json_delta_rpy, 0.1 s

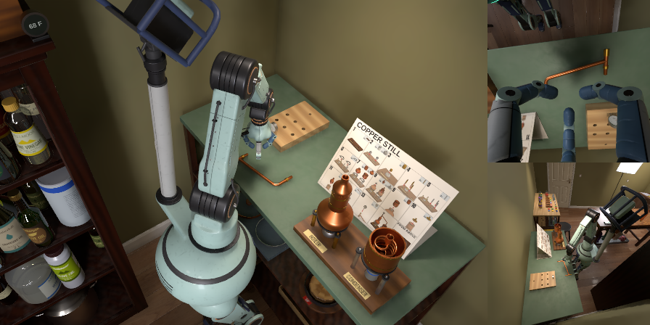R 298 193 1012, 0 -1 -100, 60 80 -1, 36, tips 0 -26 132, 22 13 132, -22 13 132. Base. Camera -357 -644 2157, 38 54 -75, 82 -57 0

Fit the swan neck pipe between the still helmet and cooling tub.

{"arm": {"position": {"x": -0.5, "y": 2.3, "z": -22.4}, "rotation": {"roll": 0.2, "pitch": 0.1, "yaw": 3.4}}}
